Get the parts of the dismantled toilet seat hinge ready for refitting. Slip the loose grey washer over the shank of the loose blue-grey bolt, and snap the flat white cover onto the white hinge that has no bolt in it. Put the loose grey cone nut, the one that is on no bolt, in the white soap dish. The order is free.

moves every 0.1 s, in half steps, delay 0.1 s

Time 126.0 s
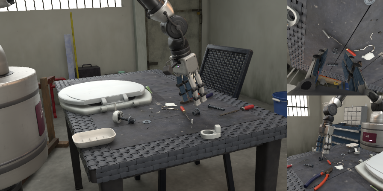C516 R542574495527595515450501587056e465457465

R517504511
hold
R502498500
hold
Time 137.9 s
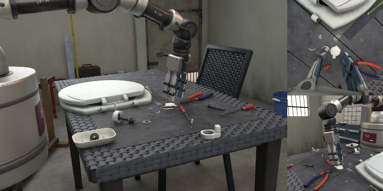C516 R526578525484598514566500575048e468487481

R500506500
R500510500
R500514500500498500500
R500518500
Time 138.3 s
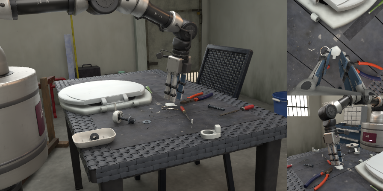C516 R526580525484598514566500575028e468488481

R498524500
R498526500
R500522502
R500514500
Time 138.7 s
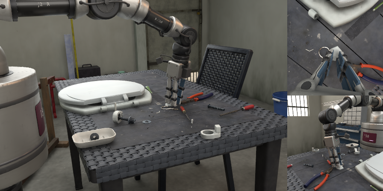C516 R526584525484598514565500576019e468492481

R500508500
hold
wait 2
R500504500500500500491
R500504500500500500491
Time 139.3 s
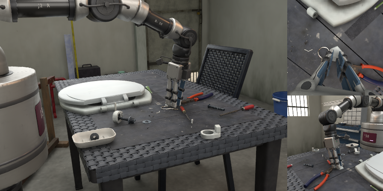C516 R526585525484598514566500576019e468494481

R500504500500500500491
R500504500500500500493
R500504500500500500494
R500504500500500500494
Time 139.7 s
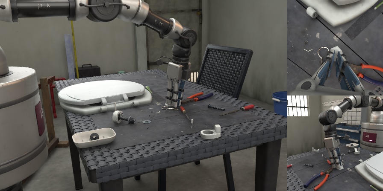C516 R526585525485598513566500576012e468493481

R500504500500500500494
hold
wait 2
R500500500
R500494498
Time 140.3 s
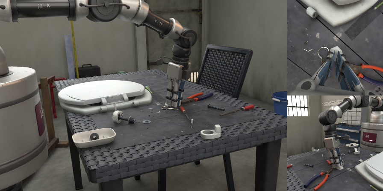C516 R526585525485598513566500576011e468494481

R500480496500494500500
R501468490502486498500
R500462474503466494500
R500460460505444490500
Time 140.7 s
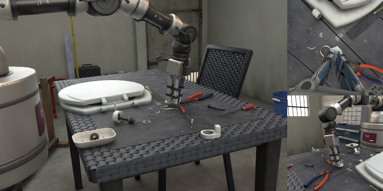C516 R526581523485598513560498580011e468489481

R501462446505426486500
R501468440505416484500
R500474436505408484500
R500476436503408484500
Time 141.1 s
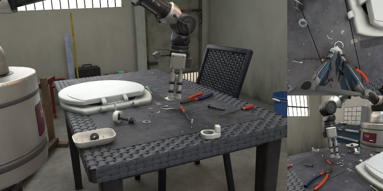C516 R526574511490599510507491599011e467473476

R502482436501408484500
R502484436501408484500
R500488436499406484500
R500490436497406484500
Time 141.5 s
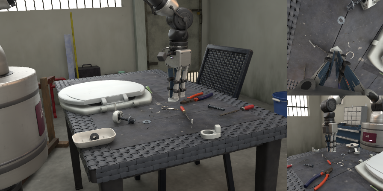C516 R527570498496600506442493581011e465461470

R500494438495406486500
R502496438495408486500
R502500436493406487500
R500504436491408489500
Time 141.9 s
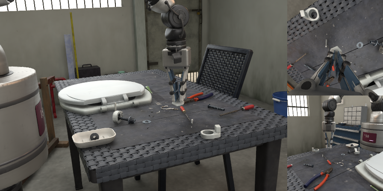C516 R527569484504600503403503525011e463453464

R500508438489408489500
R502510438489406489500
R500514438487406491500
R500518438485408491500
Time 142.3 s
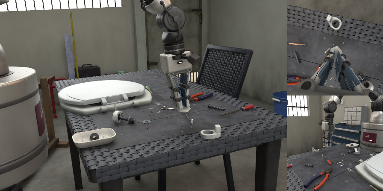C516 R527570470511599501410511457011e463449458

R502520436483408491500
R502522436481408492500
R501526442483416493500
R500526452486428495500
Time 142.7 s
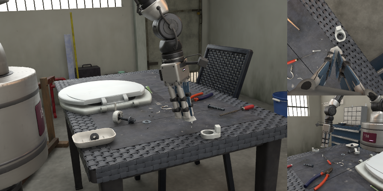C516 R527575457518598498457506410011e464449451

R499522466488450497500
R500516482492472499500
R499510494
R500502498500498500500
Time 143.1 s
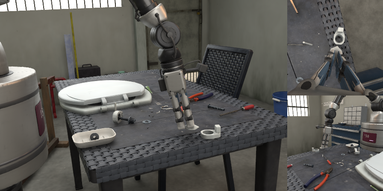C516 R527579451520598497488500401011e465450448

hold
hold
hold
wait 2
R506502499
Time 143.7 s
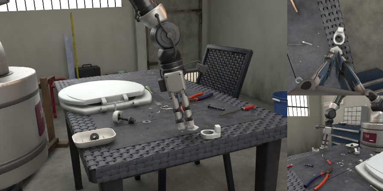C516 R527579450520598498488500401011e465451447

R514504497500498500500
R524504496
R534504495500498500500
R538506495500496500500
